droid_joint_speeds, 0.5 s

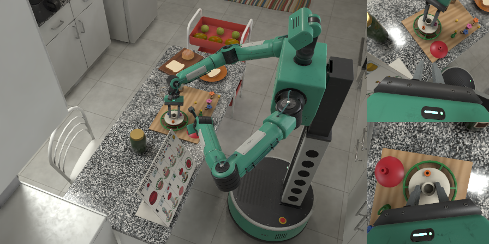R joints 61 14 -77 57 -92 68 -68, 677 -3 63, -10 43 -90, 97 24 0, 41. L joints 79 62 -101 125 -119 43 20, 510 182 201, 35 -45 -82, -79 -62 1, 22. Torso joints 714. Base. Camera 212 1365 1647, 19 -63 -75, -96 -27 -1

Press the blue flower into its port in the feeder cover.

[0.02, 0.31, 0.00, 0.56, -0.06, 0.01, 0.40, 0.63, 0.00, 0.00, 0.00, 0.00, 0.00, 0.00, 0.00, 0.80, 0.000, 0.000, 0.000, 0.000]
